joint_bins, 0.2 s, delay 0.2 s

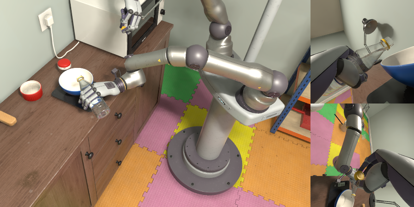R joints -13 25 63 17 72 -97, 557 -161 319, 43 4 -90, -11 99 -1, 21, tips 16 31 136, 24 71 138, 5 65 137, -11 28 71. L joints -29 77 56 52 -57 -44, 779 -41 77, 77 5 -64, -60 -28 -75, 7, tips 17 -40 134, 24 -67 135, 5 -58 134, -13 -65 132. Camera 908 775 997, -33 -58 -75, -91 41 9

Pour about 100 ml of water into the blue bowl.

128 128 128 128 128 128 13 128 128 128 128 128 128 128 128 128 128 128 128 128 127 127 130 129 117 1 128 128 128 128 128 128 128 128 128 128 128 128
